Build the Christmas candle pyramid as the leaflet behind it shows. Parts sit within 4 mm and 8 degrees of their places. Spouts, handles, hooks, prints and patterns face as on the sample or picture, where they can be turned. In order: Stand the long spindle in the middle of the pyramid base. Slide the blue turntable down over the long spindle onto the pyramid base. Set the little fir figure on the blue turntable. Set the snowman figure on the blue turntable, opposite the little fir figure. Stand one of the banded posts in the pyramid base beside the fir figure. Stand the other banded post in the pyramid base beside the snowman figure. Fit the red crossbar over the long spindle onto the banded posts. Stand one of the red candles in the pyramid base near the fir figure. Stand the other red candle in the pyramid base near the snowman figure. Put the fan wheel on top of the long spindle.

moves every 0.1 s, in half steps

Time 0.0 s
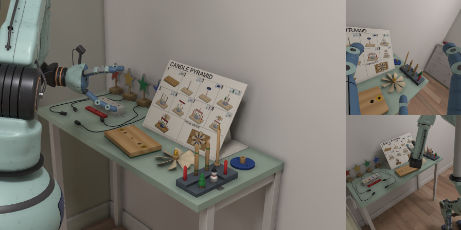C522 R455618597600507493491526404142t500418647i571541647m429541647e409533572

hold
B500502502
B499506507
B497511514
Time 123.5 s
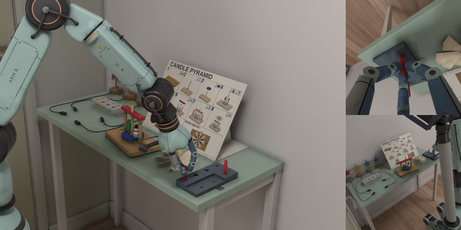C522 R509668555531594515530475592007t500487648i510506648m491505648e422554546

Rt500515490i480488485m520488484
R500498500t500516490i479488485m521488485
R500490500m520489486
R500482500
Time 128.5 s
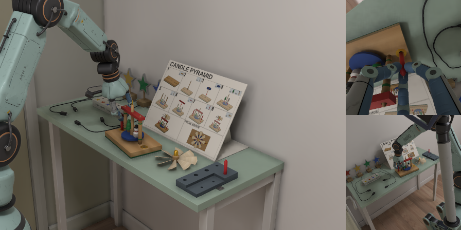C522 R455665642520597513525482595004t500488646i509505646m493504646e409556569

R500508500
R500506500
hold
Rm518491489
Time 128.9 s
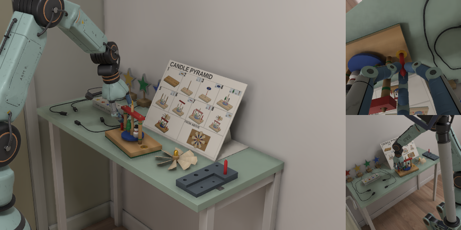C522 R454666642520597513525482595004t500488646i509505646m493504646e410556569

hold
hold
R500508500
R500514500
R500518500
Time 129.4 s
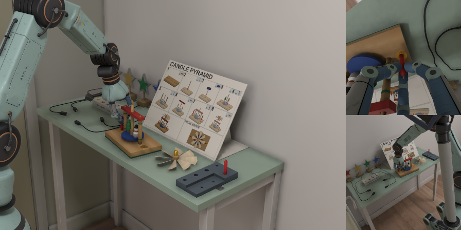C522 R454667642520597513525482595004t500488646i509505646m493504646e410556569

R500522500
R500522500
R500520500
hold
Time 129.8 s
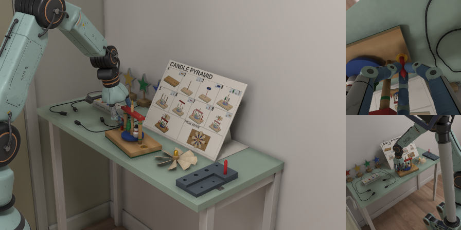C522 R454669642520597514525481595004t500489645i508506646m493504646e410557570

Rt500514492i480488486m519489486
hold
hold
R502510500
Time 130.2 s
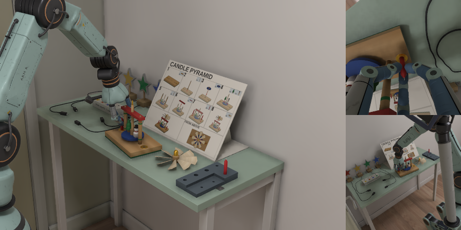C522 R454669642520597514525482595004t500489645i508506646m493504645e410557570

R500502500500500500500t500511494i485490490m515491490
Rt500504498i495496497m505497497
Rt500499500i500501500m499501500
Rt500497500i502502500m498502500
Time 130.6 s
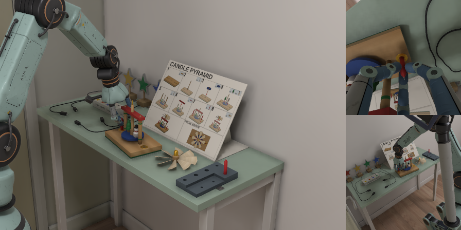C522 R454669642520597514525481595007t500487645i509507646m491505646e410557570

Rt500495500i504503500m496502500
R502502502t500491501i509504500m491505500
Ri509503500
Rt500497501i506502501m494504501
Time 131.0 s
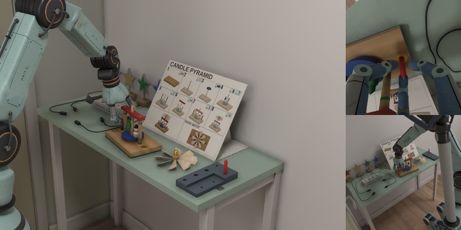C522 R454669642520597514525482595024t500479646i517510646m483510646e410557570

R500498500
R498490500
R494478501
R490462501
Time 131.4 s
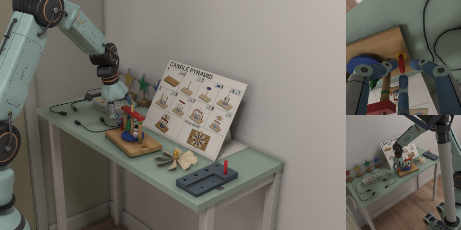C522 R454666642520597514525481595026t500479646i519511647m482511646e410556569

R486446501t500499500
R486436503
R486432503t500498500i501500500m498501500
R490420503
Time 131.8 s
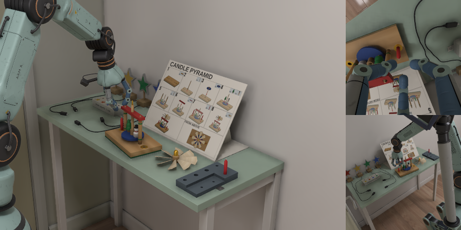C522 R451651643520597514525481595028t500478646i519511647m481511646e406552564

R496408498
R513410487500498498500
R533426470500498496500
R552456454
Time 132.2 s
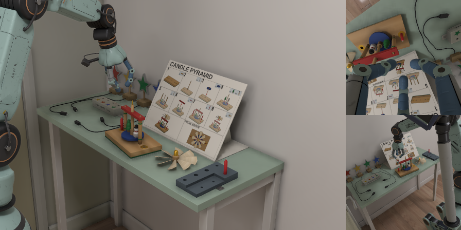C522 R454634640521597514524481595029t500477646i519511647m480512646e403549556

R564486443500498498500
R570504440498498496500
R566512443498498496500
R566518441500498496500
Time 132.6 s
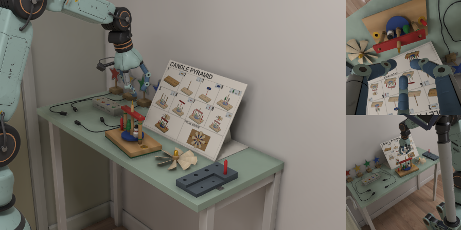C522 R469634627522596514522481596029t500477646i519511647m480512646e403548552

R566518441500498496500
R566518441
R565518445498500496500
R566518443
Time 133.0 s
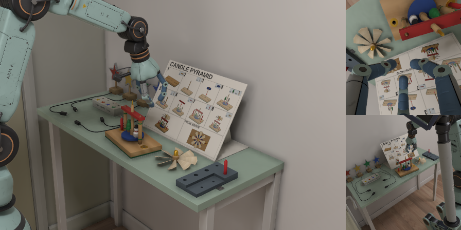C522 R485638613524596514521481596029t500477646i519511647m480512646e405548552

R566518441498498496500
R566518443
R566518443498498496500
R564518443
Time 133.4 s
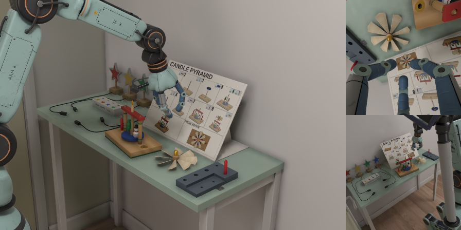C522 R500642600526596513519481596029t500477646i519511647m480512646e411550552

R566520441500500496500
R568518441499500494500
R566518441498498496500
R564518443498498496500
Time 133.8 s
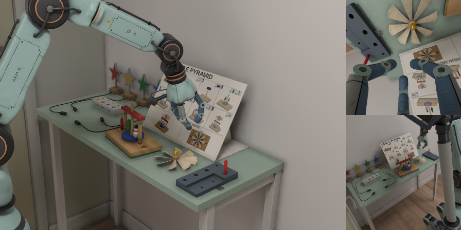C522 R513646588528595513517481597029t500477646i519511647m480512646e419554552

R566518443
R564516443498498496500
R566518443498498496500
R566518441498500496500
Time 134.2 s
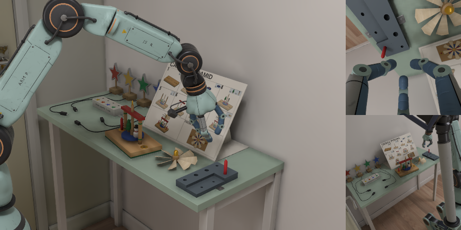C522 R529651574529595513515482597029t500477646i519511647m480512646e429559551

R563520445498500496500
R550526457500498496500
R535534470
R518534484
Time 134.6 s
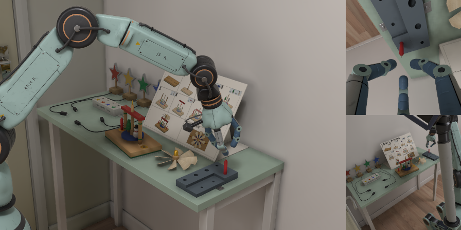C522 R539657565531594513514482597029t500477646i519511647m480512646e439565548

R506526495498500498500
R500514500
R498504500
hold
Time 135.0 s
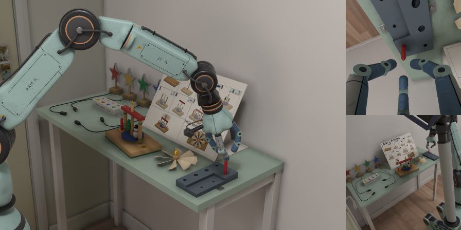C522 R539660565531594512514483598029t500477646i519511647m480512646e440566548

hold
R500508500
R500518500
R500532502
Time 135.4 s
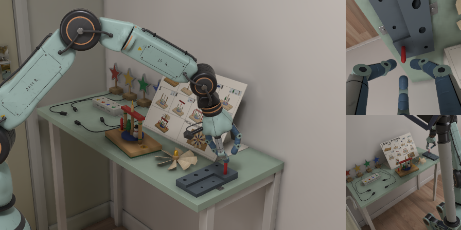C522 R539662565531594512514483598029t500477646i519511647m480512646e440566549

R500538502
R500532500
R500520498
R500510500
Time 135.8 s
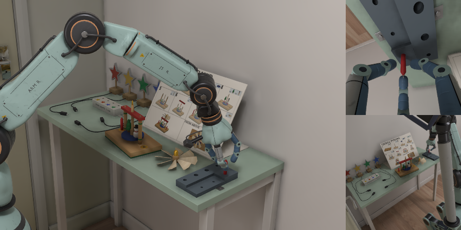C522 R539668565531594512514483597029t500477646i519511647m480512646e443569549

hold
hold
Rt500504500i495497500m504497500
hold
Rt500504500i495497500
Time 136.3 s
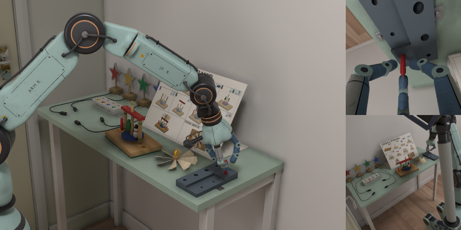C522 R539668565531594512514483598023t500480646i517510647m483510647e443569549

Rt500504500i495497499m504498500
Rt500504500i495497499m504498500
Rt500504500i495497500m504498500
Rt500504500i496498500m504497500
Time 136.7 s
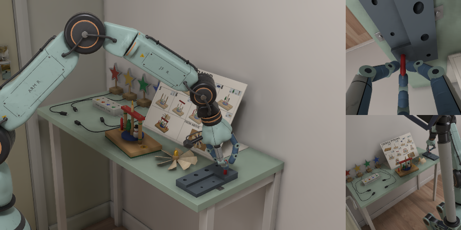C522 R539668565531594512514483598013t500485646i511506646m487508647e443569549

Rt500504500i496498500m504497500
Rt500505500m504497500
Rt500501500i499499500m501500500
Rt500506497i491494495m509495495
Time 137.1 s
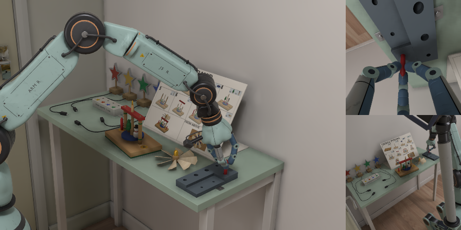C522 R539668565531594512514483598008t500487647i509506647m489506648e443569549

Rt500512493i483490489m516491489
R500500500t500517490i478487484m521488485
R500492500
R500482500i480487485
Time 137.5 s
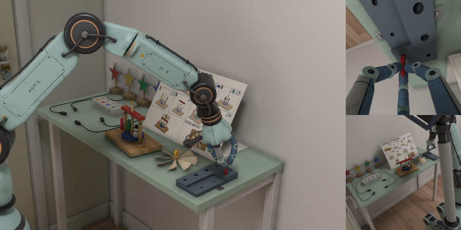C522 R539668565531594512514483598005t500489646i507506646m491505646e442568549

R500470500
R500462500
R500466500
R500476500
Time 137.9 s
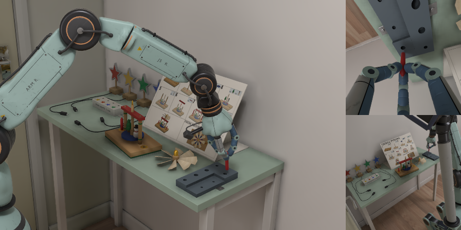C522 R539661565532594512514483598004t500489646i507506646m491505646e440566549

R500490500t500513493i484488488m516491490
Rt500511494i487489490m513492492
hold
hold
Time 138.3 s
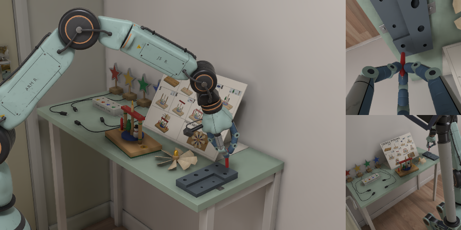C522 R539659565531594512514483598005t500488646i508505646m491505646e440566549

R492498505m513493492
R481496512500498500500
R464492524500492502500
R449490533498488502500
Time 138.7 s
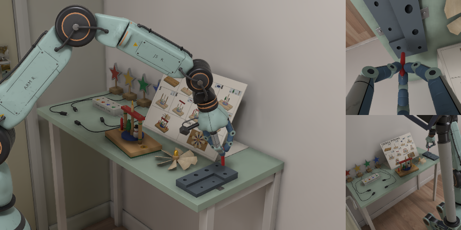C522 R536659567531594512513483598005t500488646i508505646m491505646e437564549

R434488545498484502500
R423486552498482504500
R419488555498482504500i486489490m513492492
R417492555498482504500t500514492i484488488m515491490
